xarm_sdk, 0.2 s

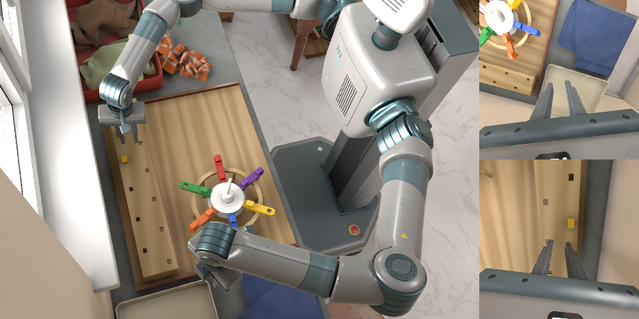R 731 -117 121, -1 0 -100, 99 -16 -1, 28. L 611 406 290, 0 0 -100, -43 90 0, 28. Base. Camera 717 677 1465, -20 -42 -89, -95 29 7
right.set_servo_cartesian([731.4, -117.2, 120.8, -179.6, 0.1, 80.7])
right.set_gripper_position(184)
left.set_servo_cartesian([611.1, 405.7, 289.5, -179.8, 0.1, -154.3])
left.set_gripper_position(184)
base.move(0.0, 0.0, 0.0)

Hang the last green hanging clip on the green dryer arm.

right.set_servo_cartesian([757.9, -161.3, 107.0, -179.9, -0.1, 89.2])
left.set_servo_cartesian([611.2, 405.5, 289.4, -179.9, 0.1, -154.4])
